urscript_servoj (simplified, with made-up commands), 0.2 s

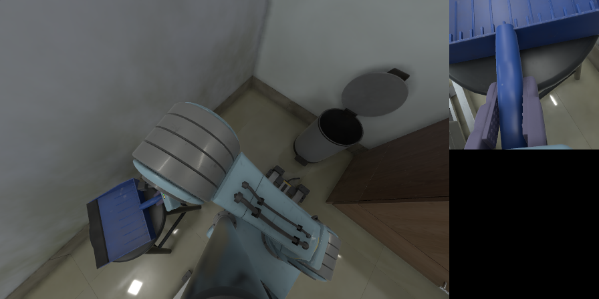R joints -102 42 0 128 -50 -55 -154, -161 442 491, -73 29 -62, 36 93 1, 22. Torso joints 135. Camera -18 222 1096, 27 24 -93, 67 -74 0
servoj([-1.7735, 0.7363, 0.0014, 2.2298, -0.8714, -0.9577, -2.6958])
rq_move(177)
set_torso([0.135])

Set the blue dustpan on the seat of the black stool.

servoj([-1.7716, 0.7366, 0.0026, 2.2285, -0.8800, -0.9541, -2.6878])
rq_move(42)
